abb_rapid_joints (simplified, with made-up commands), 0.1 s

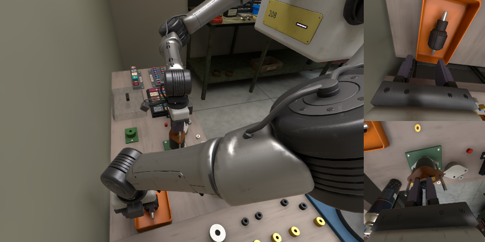R joints 58 11 -88 93 59 -87 82, 430 47 152, 0 0 -100, 0 -100 0, 13. L joints 79 31 -120 68 -86 53 -54, 589 265 102, 0 0 -100, -100 4 0, 50. Torso joints 523. Base. Camera 542 468 591, -21 -69 -69, -96 27 3
T_ROB_R: MoveAbsJ [58.3,10.5,-87.8,92.6,58.7,-87.5,82.1], v10, fine, tool0;
T_ROB_R: g_MoveTo 13.1;
T_ROB_L: MoveAbsJ [78.8,30.8,-120.5,68.3,-85.6,52.9,-53.7], v10, fine, tool0;
T_ROB_L: g_MoveTo 50.4;
Set_torso [523.0];
Set_base [0.0,0.0,0.0];

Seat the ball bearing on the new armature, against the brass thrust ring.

T_ROB_R: MoveAbsJ [60.2,11.0,-86.9,95.2,60.6,-89.6,80.4], v150, fine, tool0;
T_ROB_R: g_MoveTo 53.1;
T_ROB_L: MoveAbsJ [78.8,30.8,-120.5,68.1,-85.5,52.9,-53.8], v10, fine, tool0;
Set_base [-0.1,0.0,0.0];
